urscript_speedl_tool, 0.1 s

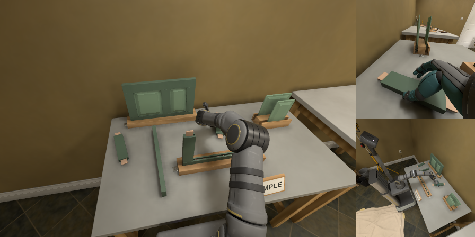R 237 629 664, 8 77 64, 99 0 -12, 50, tips 13 9 105, 18 71 106, 3 73 105. Base. Camera 662, 0 67 74, 100 0 0

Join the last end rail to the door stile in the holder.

speedl(in_tool([-0.014, 0.002, 0.016, 0.00, 0.00, 0.00]), a=5)
rq_move(75)
set_thumb([0.000, 0.000, 0.000])
set_index([0.000, 0.000, 0.000])
set_middle([0.000, 0.000, 0.000])
set_base([0.000, 0.000, 0.00])
